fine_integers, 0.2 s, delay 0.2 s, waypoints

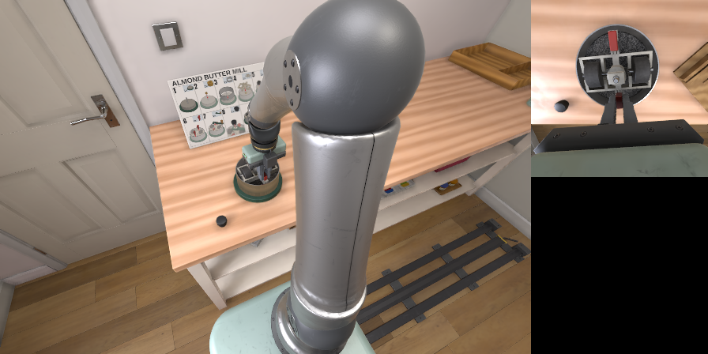R 419 -56 91, 0 1 -100, 8 -100 -1, 11. Camera 3 120 628, 58 -25 -77, -40 -92 0
41943,-5639,9113,-31334,-1196,31,1086

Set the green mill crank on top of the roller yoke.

42463,-6954,11113,-31407,-1182,44,2047
